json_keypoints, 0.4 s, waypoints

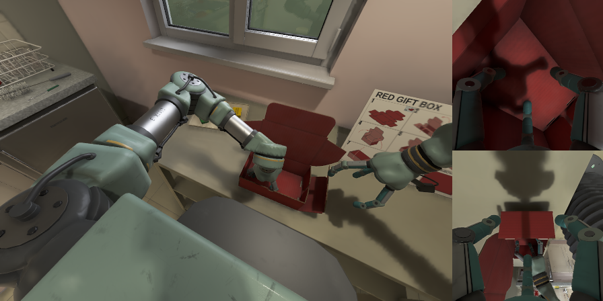R 454 -189 157, -1 33 -95, -88 44 16, 100, tips 0 -58 147, 51 29 147, -50 29 147. L 446 40 26, 32 -5 -95, 93 -19 32, 81, tips 0 50 146, 42 -26 146, -40 -24 146. Base. Head 27 52. Camera 89 34 594, 55 29 -78, 46 -89 0
{"right": {"points": [455.1, -227.7, 270.7, 506.9, -215.1, 147.4, 400.4, -162.3, 167.0], "thumb": [0.0, -57.9, 146.7], "index": [50.8, 29.4, 146.9], "middle": [-50.3, 29.0, 146.7]}, "left": {"points": [408.4, 46.1, 139.4, 493.2, 30.3, 41.8, 399.3, 50.0, 9.5], "thumb": [0.0, 50.5, 146.4], "index": [41.7, -25.7, 146.5], "middle": [-39.9, -23.6, 145.9]}, "base": [0.0, 0.0, 0.000], "head": [0.479, 0.901]}

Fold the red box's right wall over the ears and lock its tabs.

{"right": {"points": [457.5, -269.5, 260.4, 508.8, -245.9, 138.5, 402.3, -195.0, 163.2], "thumb": [0.0, -57.4, 146.8], "index": [51.4, 29.6, 146.7], "middle": [-49.6, 29.0, 146.5]}, "left": {"points": [406.5, 47.1, 123.7, 501.6, 28.1, 30.4, 388.8, 50.7, -9.7], "thumb": [0.0, 50.9, 146.6], "index": [43.6, -34.6, 148.4], "middle": [-61.0, -35.1, 146.1]}, "base": [0.0, -0.1, 0.000]}
